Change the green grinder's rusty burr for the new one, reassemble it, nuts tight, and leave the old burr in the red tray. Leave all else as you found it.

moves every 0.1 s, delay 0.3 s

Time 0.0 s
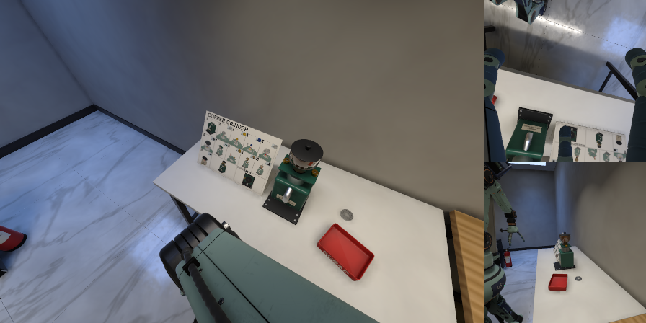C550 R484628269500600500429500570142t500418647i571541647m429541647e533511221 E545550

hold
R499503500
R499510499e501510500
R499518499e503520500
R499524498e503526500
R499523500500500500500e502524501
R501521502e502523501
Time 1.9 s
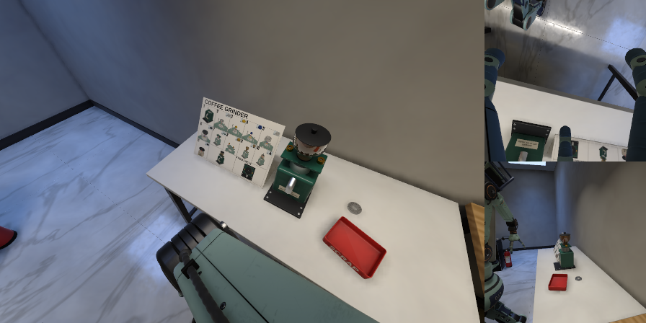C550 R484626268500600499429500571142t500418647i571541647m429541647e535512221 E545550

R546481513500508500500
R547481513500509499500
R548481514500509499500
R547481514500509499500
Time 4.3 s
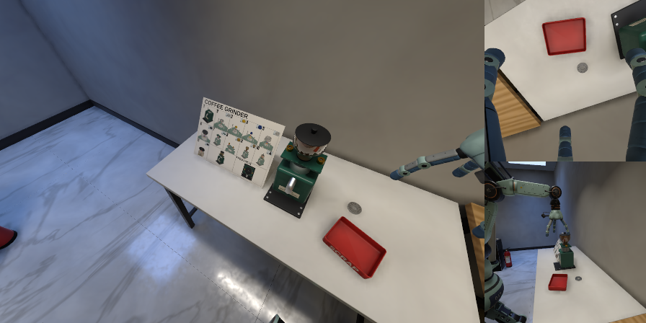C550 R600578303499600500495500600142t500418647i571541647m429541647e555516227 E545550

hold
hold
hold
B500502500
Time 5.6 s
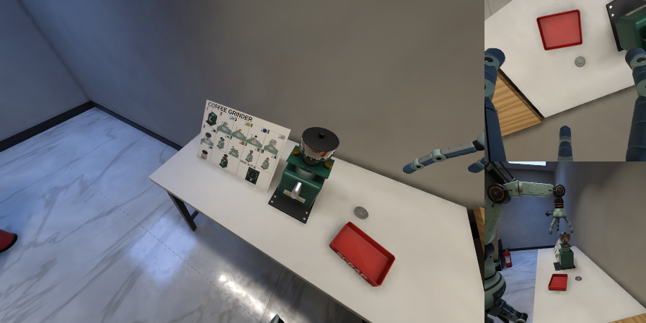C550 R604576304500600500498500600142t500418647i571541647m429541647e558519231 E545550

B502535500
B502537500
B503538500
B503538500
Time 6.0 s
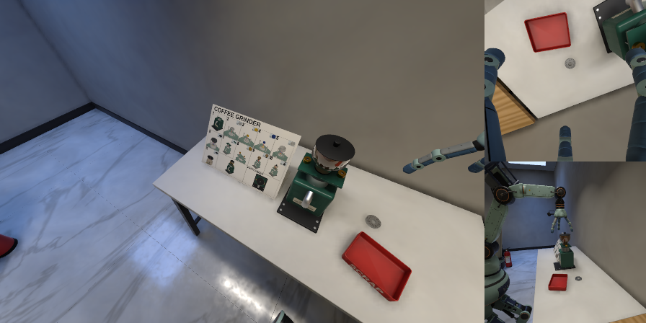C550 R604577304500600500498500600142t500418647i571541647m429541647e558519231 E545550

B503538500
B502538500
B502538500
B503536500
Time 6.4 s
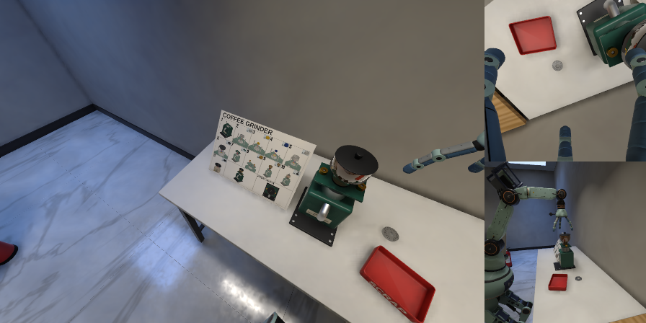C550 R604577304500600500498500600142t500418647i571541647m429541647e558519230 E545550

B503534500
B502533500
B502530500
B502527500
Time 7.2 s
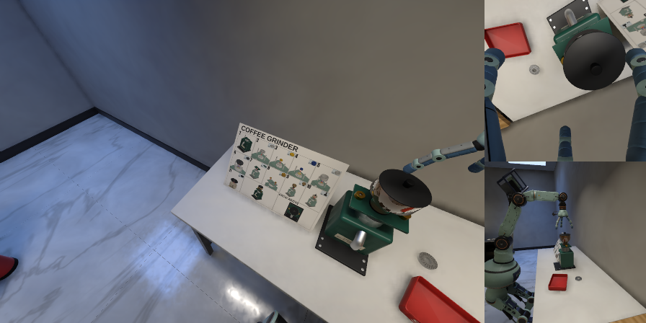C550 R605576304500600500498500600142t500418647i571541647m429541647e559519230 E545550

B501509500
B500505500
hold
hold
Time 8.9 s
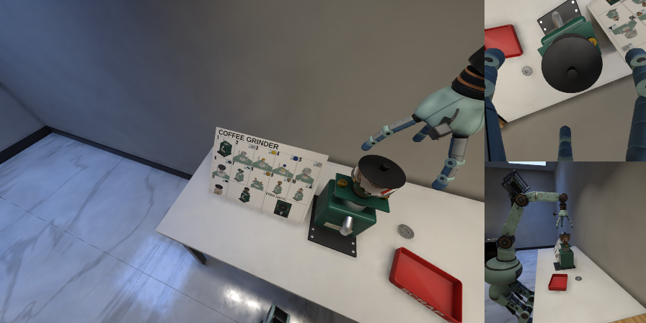C550 R584576329500600500474500596142t500418647i571541647m429541647e558518246 E530550

E372507
E399506
E434504
hold
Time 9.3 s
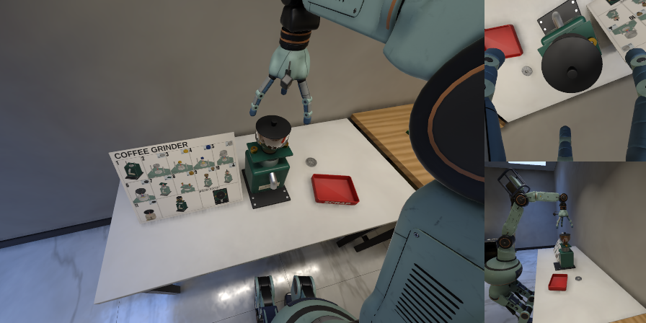C552 R514576362500600500423500563142t500418647i571541647m429541647e541518279 E495552

hold
hold
hold
hold
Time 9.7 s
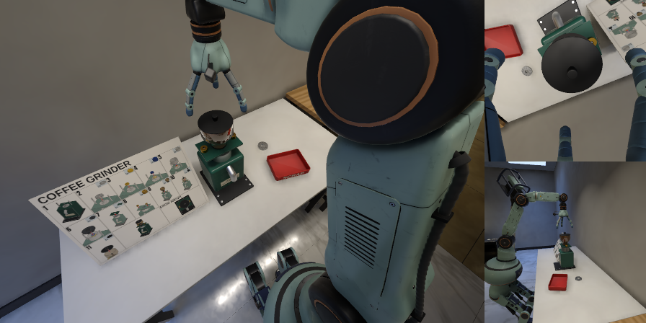C553 R477576361500600500408500538142t500418647i571541647m429541647e527518289 E478553

hold
R500501500t500501500i499500500m501500500
R498507501t500505500i496498500m504498500
R496516502
R493527502t500505500i496498500m504498500
R491534503t500503500i497498500m503498500
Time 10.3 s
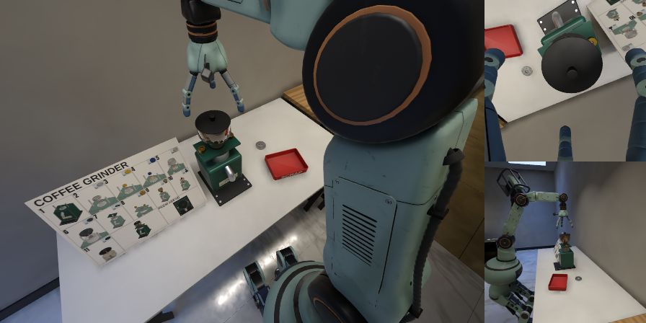C553 R476576361500600500407500538142t500419647i570541647m430541647e526518290 E478553

R494538502t500503500i497498500m504498500
R497537501t500503500i497498500m503498500
R500530500i500500499m500500499
R500520500t500509502i487492502m513493502
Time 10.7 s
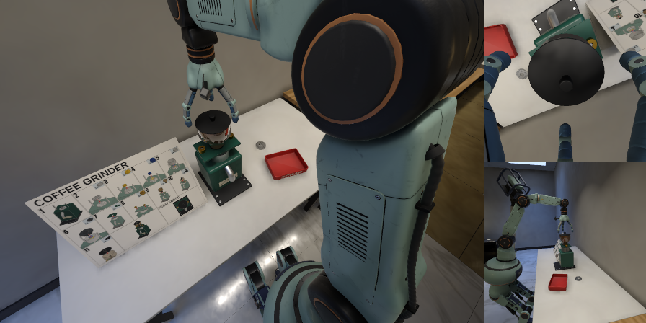C553 R473588362500600500407500538134t500425647i565538647m435538647e525519291 E478553

R500510500t500501500i499500500m500499500
Rt500511501i484491502m516491502
Rt500496499i505503499m495503499
Rt500496499
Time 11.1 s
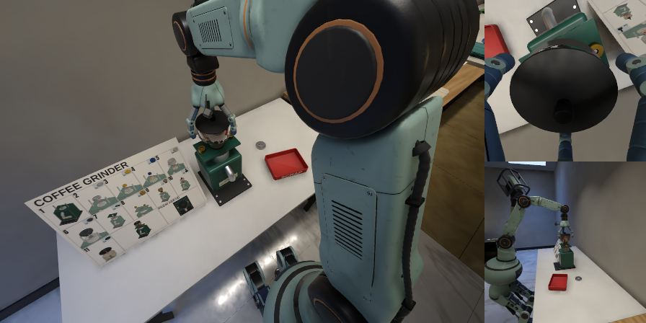C553 R473600362500600500407500538120t500431648i559534648m442534648e523520293 E478553

Rt500500499i501500498m499501498
Rt500505499i500500498m500500498
R501500500t500507499i498499499
Rt500506500i497498500m503498500
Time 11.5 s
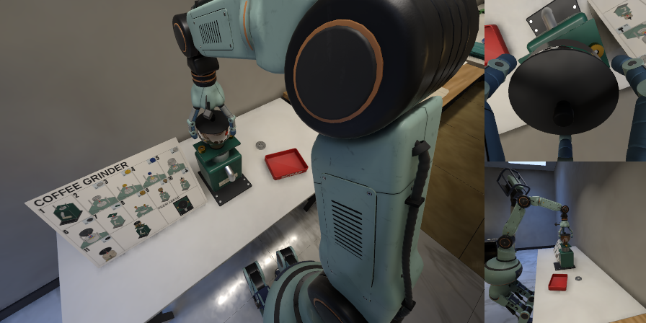C553 R473600362500600500407500538122t500429647i559534648m441534648e523520293 E478553

Rt500503500i495497500m505497500
hold
Rt500501500i496498500m504497500
Rt500502500i499500500m505497500
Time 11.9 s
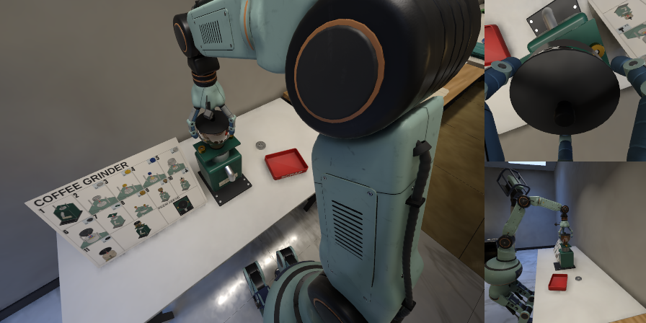C553 R473600362500600500407500538112t500438647i556532647m444533646e523520293 E478553

Rm501500500
Rt500504501i491495501m508495501
Rt500511501i482489500m517490500
Rt500517500i475485498m525486498
R500498500
R501489500t500517499i476487498
R504478498500502500500m523487498
R518475491500504500500
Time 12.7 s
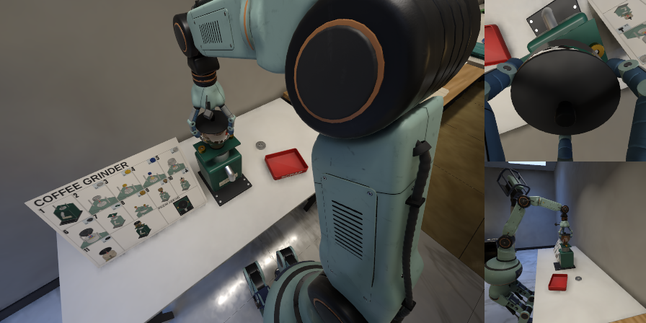C553 R473600362500600500407500538103t500439647i551529647m449529647e524520293 E478553

R533479483500506500500
R543493478500507500500
R545510477500507500500
R541525479500507500500
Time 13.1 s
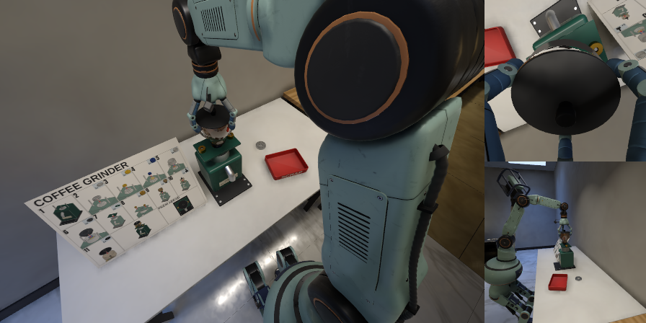C553 R477593360500600500409500541102t500440647i551529647m449529647e527518290 E478553

R536535482500508499500
R531543485499508499500
R527546487499507500500
R525547488500507500500
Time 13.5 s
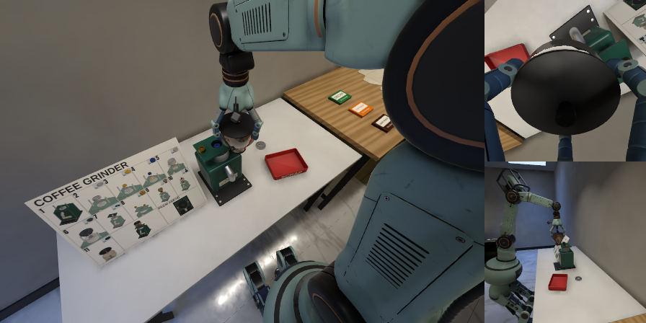C553 R495596352499600500413499550102t500440647i551529647m449529647e536512278 E478553

R525546488500507499500
R524546487500507499500
R524547487500507500500
R525548487500507500500
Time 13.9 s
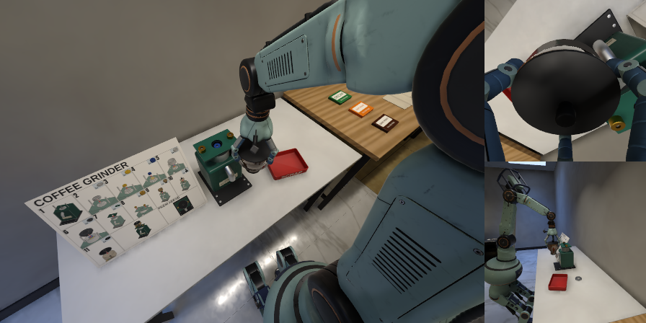C553 R508616346499600500420499560102t500440647i551529647m449529647e538511276 E478553

R524546488500507500500
R519544490500506500500
R513538494500505499500
R507528497500504499500
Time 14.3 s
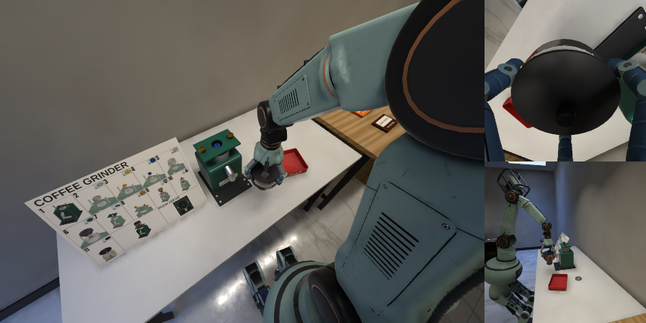C553 R518637340500600500427500568102t500440647i551529647m449529647e537513281 E478553

R502516499
R500507499
hold
hold
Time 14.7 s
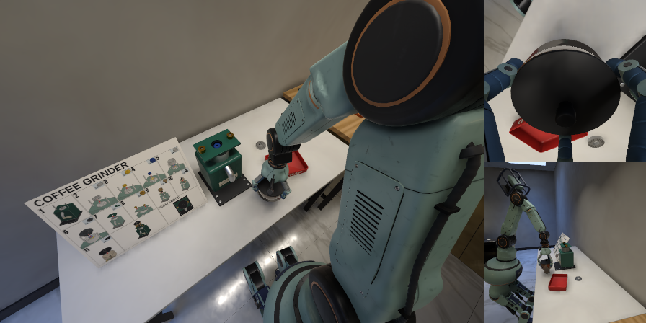C553 R525654337500600500432500574102t500440647i551529647m449529647e535517292 E478553

hold
R500500500
hold
hold
hold
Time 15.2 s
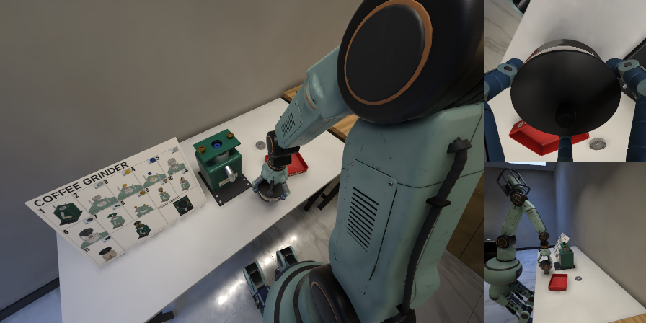C553 R525655337500600500433500574102t500440647i551529647m449529647e535518293 E478553

R500499500
hold
R500500500
hold
Rt500511500i483492499m516490499
R500502500500499500500t500503500i495498500m505497500
R500503500500498500500t500499500i501501500m499501500
Rt500497500i503502500m497502500
R500500500500499500500t500495500i505502500m496503500
R500491500t500487500i512506500m489507500
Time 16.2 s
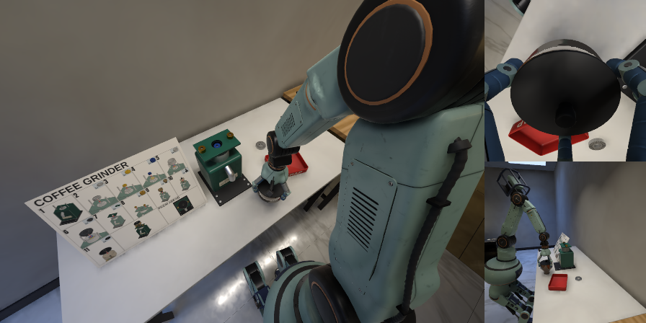C553 R525655337500600500432500573104t500439646i552530647m448529646e535518293 E478553

R500482500t500490500i509505500m491505500
R500479500t500494500
R500482500i501501500m499501500
R500490500t500501500
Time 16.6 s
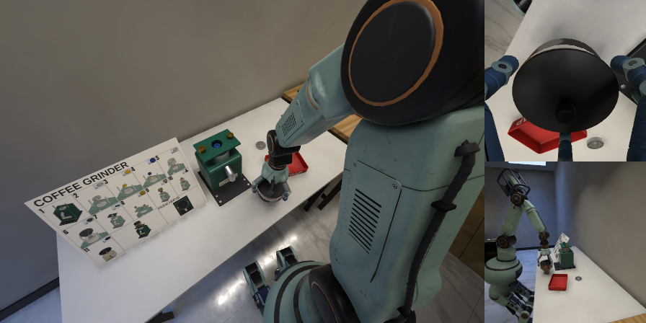C553 R525653337500600500431500572122t500430647i560534647m441534647e535517292 E478553

hold
hold
hold
R496490501500510500500t500507500i494497500m506496500
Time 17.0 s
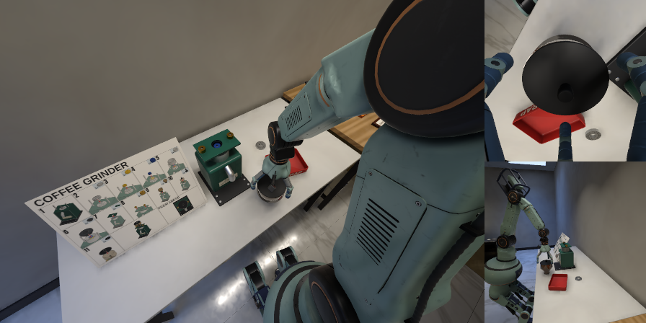C553 R525647337500600500431500572128t500428647i563536647m438536647e537514286 E478553

R492478502500523500500t500512500i490495500m510494500
R486465504500535500500i490495500m510494500
R481457505500545500500t500507500i490495500m510494500
R475454507500551500500t500504500i490494500m510494500
R470457508500551500500t500504500i490494500m510494500
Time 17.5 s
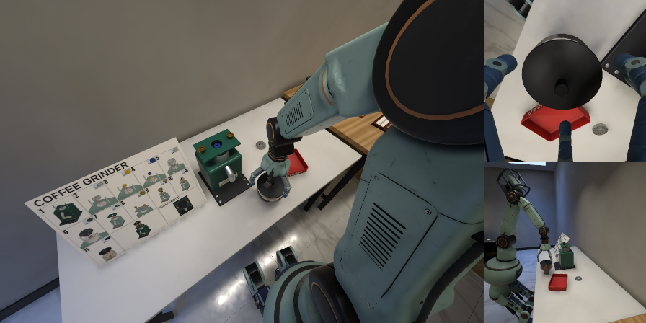C553 R523642338500600500444500583117t500434647i558533647m442533647e537513283 E478553

R465462510500551501500t500506500i490494500m510494500
R461467512500552501500t500508500i490494500m510494500
R456473513500552501500t500509500i490494500m510494500
R452478513500552500500t500508500i490494500m510494500
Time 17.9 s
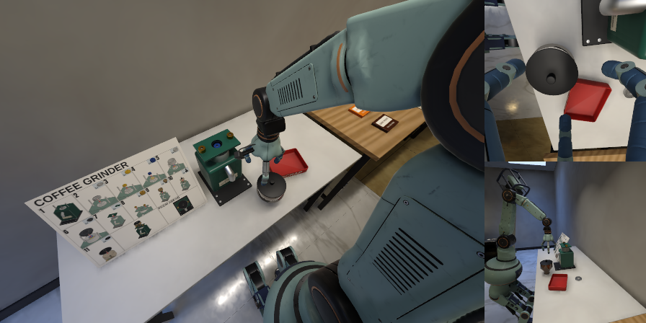C553 R512623340501600500512500599094t500442647i546527647m454526647e539510274 E478553

R450485513500552500500t500511500i489494500m511494500
R448490514501553501500t500512500i489494500m511494500
R448495515501553501500t500512500i490494500m510495500
R450500514501552501500t500512500i495497500m505497500
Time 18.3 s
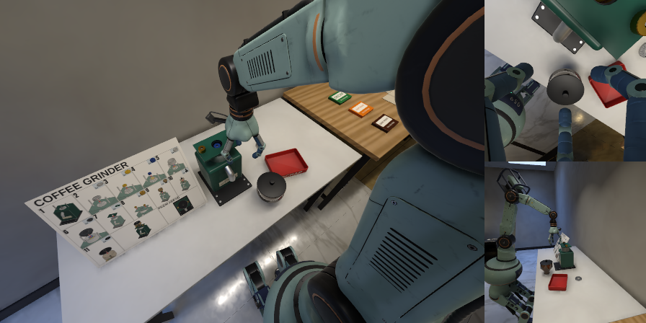C553 R494610345501600500578500563070t500451647i535520647m465520647e535512278 E478553

R455510512501551501500t500512500i496498500m503498500
R464518510501547501500t500503499i495497498m505497498
R480523506500533501500t500506498i488493496m511493496
R494522502500516501500t500503499i497498499m503498499
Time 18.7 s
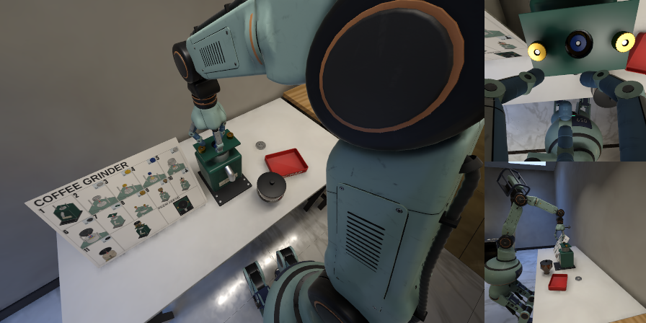C553 R471608351501600500599499489044t500465647i524514647m477514647e524518288 E478553

R501514500t500510498i492495497m508496497
R501505500501501501500t500508498i494496497m506497497
R500501500t500499502i506503502m495503502
R500500500500500500500i508504503m493504503
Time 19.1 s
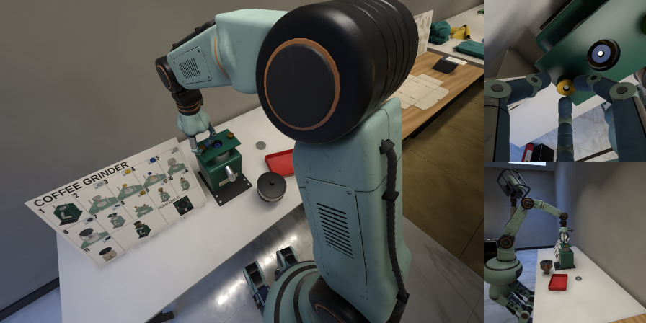C553 R461616354501600499582499443027t500473645i516510645m483509644e517523295 E478553

Rt500495502i509505503m492505503
Ri504502501m496502501
Rt500506500i495497500m505497500
Rt500505500i494497499m505497499
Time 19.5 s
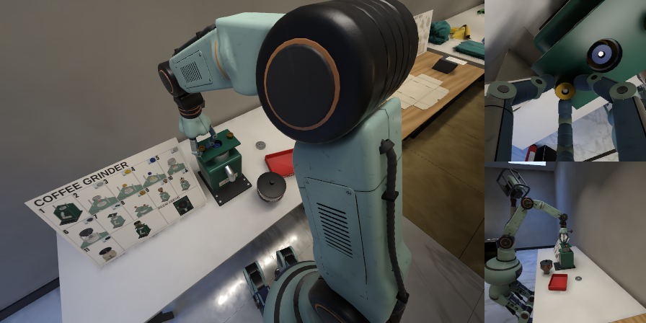C553 R462618354500600500582500442030t500476646i520511646m480511646e517523295 E478553

Rt500505500m505497499
R500500500500498500500t500505500i495497500m505497500
R500500500500497500500t500505500i496498500
R500500500500496500500t500505500i496498500m504498500
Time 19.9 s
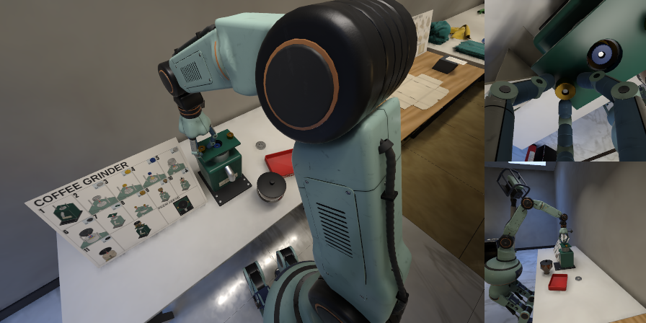C553 R462618354500600500582500442029t500479647i520511647m480511647e517523295 E478553

R500500500500492500500t500503499i496498498m504498498
R500500500500472500500t500509496i489493494m512493494
R500500500500452500500t500514492i482488489m519490489
R500500500500443500500t500515492i482488489m519490489
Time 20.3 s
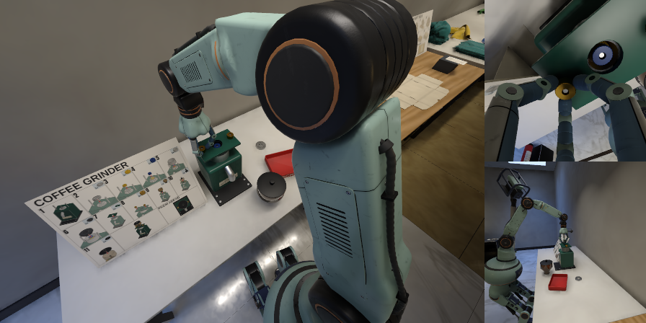C553 R462618354500600500584500446022t500482647i517510647m483510647e517523295 E478553

R500500500500441500500t500516492i481487488m520489488
R500499500500439499500
R500499500500440499500
R500499500499439500500i482487488
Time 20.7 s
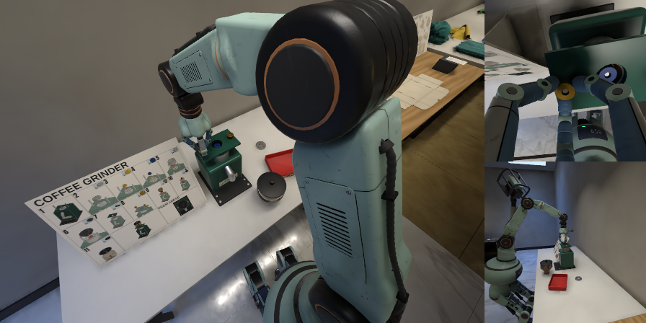C553 R462618354500600500600500503019t500483646i515510646m484509646e517523295 E478553

R500499500499441500500
R500499500500440500500
R500499500500440500500
R500499501500441500500
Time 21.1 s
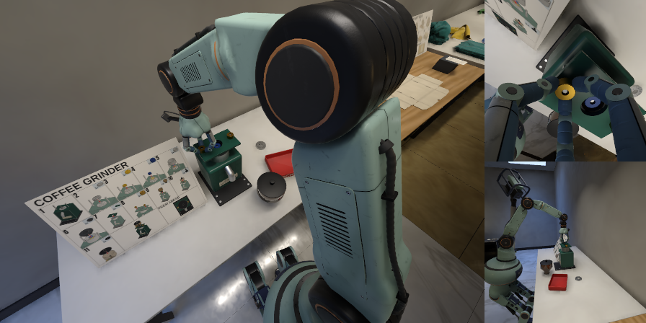C553 R462618354500600500560500580019t500483646i514510646m484509646e517523295 E478553

R500499501500440499500
R500499500500440499500
R500499501500440500500i483487489
R500499501500440500500
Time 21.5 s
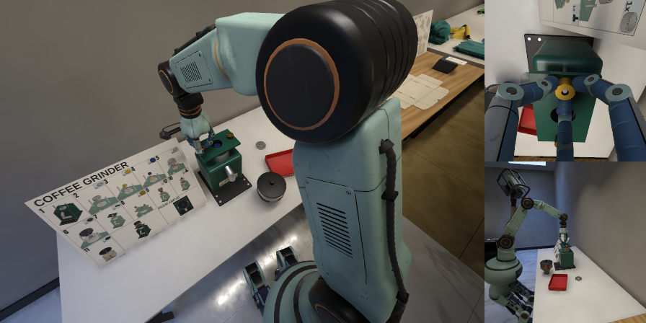C553 R461618354500600500475500597018t500483647i514509646m484508646e517523295 E478553

R500499501500439500500
R500499501500441499500
R500499501500440499500
R500499500500440500500
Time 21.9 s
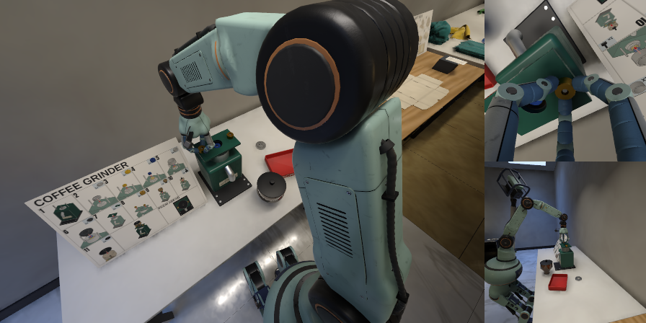C553 R462618354500600500408500540018t500483647i515509646m485509646e517523295 E478553

R500499501500440500500
R500499501500440500500
R500499500500440499500
R500499500500439499500
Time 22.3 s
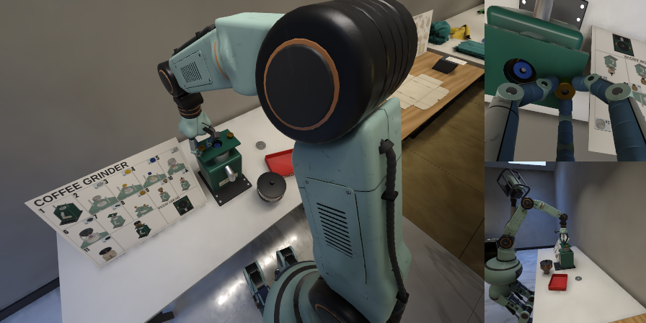C553 R462618354500600500411500454018t500483647i515509646m485509646e517523294 E478553

R500499501500440500500
R500499501500439500500
R500499500500444500500
R500499500500465500500
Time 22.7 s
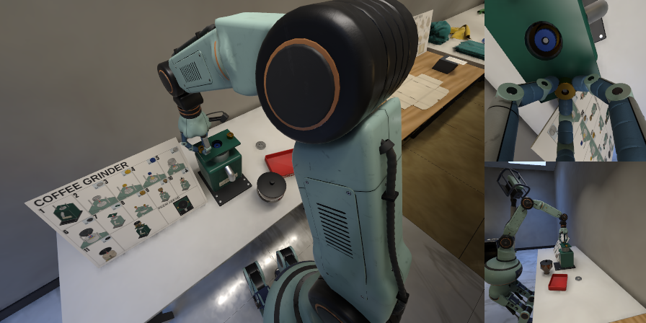C553 R462618354500600500480500402018t500483647i515509646m485509646e517523294 E478553

R500499500500487500500
Rt500514493i486488491m515489491
Rt500511494i489489493m512491493
hold
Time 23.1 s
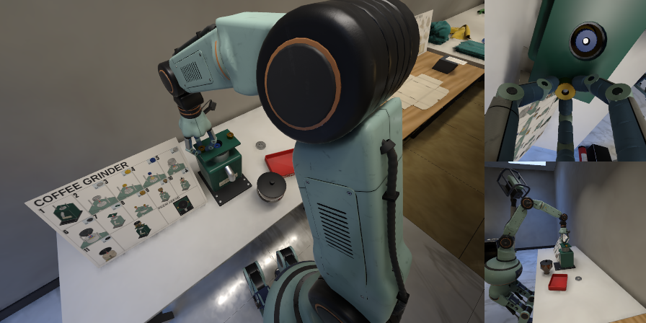C553 R462617354500600500552500414018t500483647i515509646m485509646e517523294 E478553

hold
R500500501500501500500t500506498i494495497m506496497
R500500501500502500500t500501500i499500500m501500500
R500499500500504500500t500498500i502501500m498501500
R500500500500509500500t500496500i503502500m497502500
R500500500500528500500t500493499i506503499m494503499
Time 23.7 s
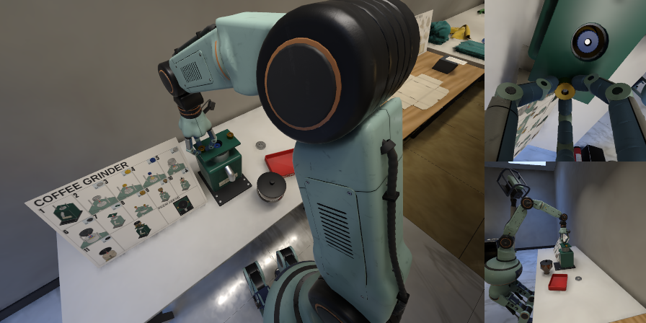C553 R462618354500600500553500415019t500483646i516508646m484509646e517523294 E478553

R500500500500548500500t500494500i505503500m494503500
R500500500500558500500i503502500m497501500
R500500500500559500500t500499500
R500500500500560500500
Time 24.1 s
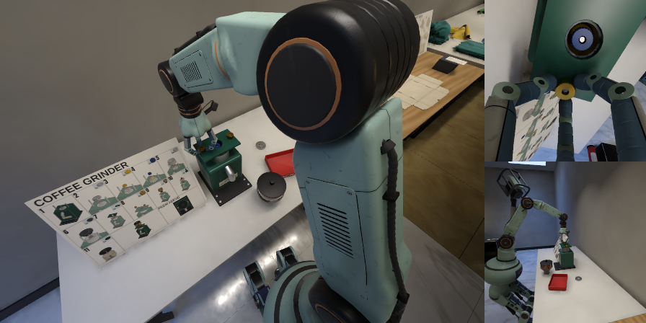C553 R462617354500600500534500406027t500478647i519511646m481511646e517523294 E478553

R500500500500560500500
R500500500500560501500
R500500500501560501500
R500500500500559500500
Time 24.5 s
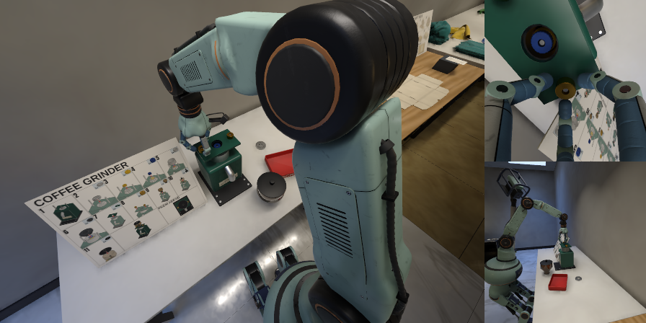C553 R462617354500600500449500414034t500475646i521512646m478512646e517523295 E478553

R500500500500559500500
R500501500500559500500
R500500499500560500500
R500500500500559500500
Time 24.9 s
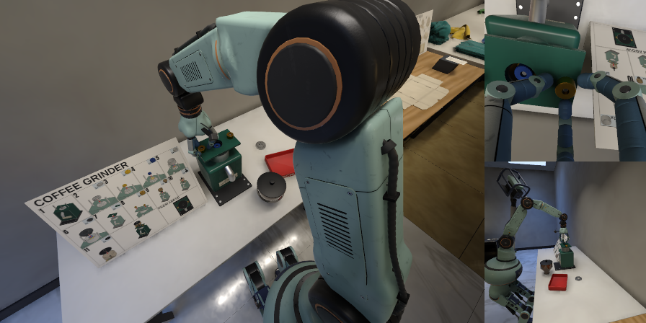C553 R462617354500600500401500486034t500475646i521512646m478512646e517523295 E478553

R500500500501559501500
R500500500501560501500
R500500500500560500500
R500500500500560500500
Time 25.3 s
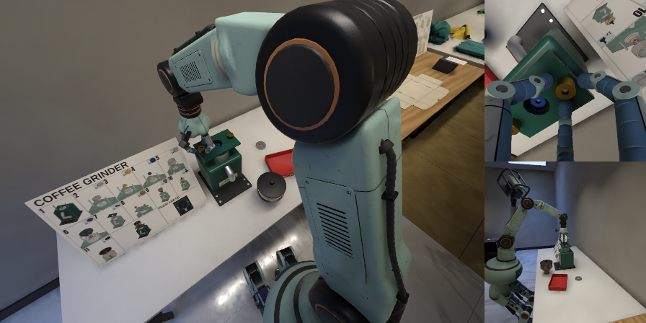C553 R462617354500600500427500568034t500475646i521512646m478512646e517523295 E478553

R500500500500560501500
R500500500500560501500
R500500500500560500500
R500500500500560500500
